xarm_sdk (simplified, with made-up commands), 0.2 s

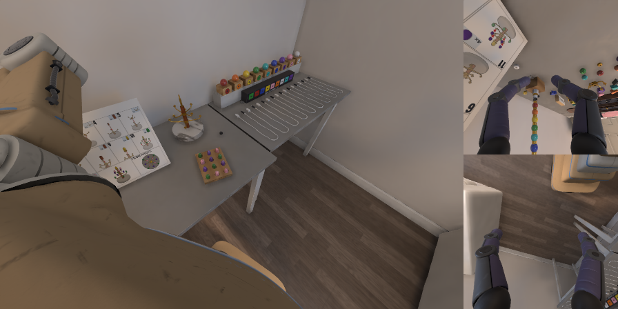R 339 -375 302, 0 0 -100, 0 100 0, 126, tips 0 -74 146, 0 74 147. L -111 660 123, -31 34 -89, -73 -68 0, 35, tips 0 26 146, 0 -26 147. Base. Head 32 50. Camera 86 42 585, 54 34 -77, 53 -85 0
right.set_servo_cartesian([339.4, -374.8, 302.3, 179.9, -0.1, 180.0])
right.set_gripper_position(850)
right.move_thumb(0.0, -74.4, 146.1)
right.move_index(0.0, 73.6, 146.7)
left.set_servo_cartesian([-111.2, 660.1, 122.5, 180.0, 27.5, -47.2])
left.set_gripper_position(237)
left.move_thumb(0.0, 26.0, 146.2)
left.move_index(0.0, -25.7, 146.8)
base.move(0.0, 0.0, 0.0)
head.move(32.0, 50.0)

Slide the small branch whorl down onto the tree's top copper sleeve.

right.set_servo_cartesian([339.2, -374.6, 302.4, 179.9, 0.0, 180.0])
left.set_servo_cartesian([-167.6, 673.9, 114.2, 179.8, 29.6, -41.8])
left.set_gripper_position(238)
left.move_thumb(0.0, 26.1, 146.1)
left.move_index(0.0, -25.1, 146.8)
base.move(0.2, -0.1, 0.0)
head.move(31.9, 50.0)
